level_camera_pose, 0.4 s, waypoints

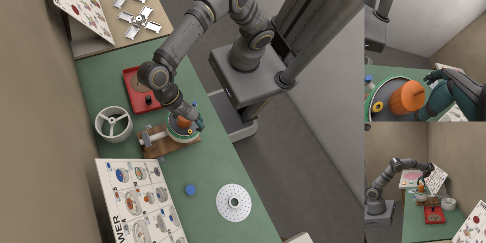R 51 625 259, 0 100 0, 87 0 -48, 72, tips 5 -3 104, 20 82 106, 5 81 105. Base. Camera 804, 5 92 38, 100 -5 0
R513656315500600500587500452072t500500500i500500500m500500500 B500500500

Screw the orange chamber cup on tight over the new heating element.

R511658321500600500590500456072t507500500
